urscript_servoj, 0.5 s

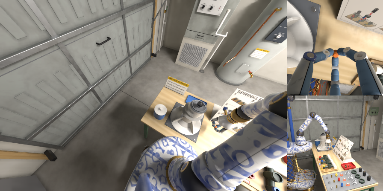R joints 13 32 -7 116 7 32 79, 452 -133 794, 1 0 -100, -23 -97 0, 12, tips 0 -13 146, 13 7 146, -12 7 146. Torso joints 470. Base. Camera 1 190 1483, 48 31 -82, 54 -84 0
servoj([0.2269, 0.5506, -0.1197, 2.0237, 0.1164, 0.5661, 1.3766])
rq_move(234)
set_thumb([0.000, -0.013, 0.146])
set_index([0.013, 0.007, 0.146])
set_middle([-0.012, 0.007, 0.146])
set_torso([0.470])
set_base([0.000, 0.000, 0.0000])

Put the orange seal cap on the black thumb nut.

servoj([0.1738, 0.2724, -0.0790, 1.9923, 0.0274, 0.8767, 1.4087])
rq_move(255)
set_thumb([0.000, -0.008, 0.143])
set_index([0.006, 0.004, 0.142])
set_middle([-0.006, 0.004, 0.143])
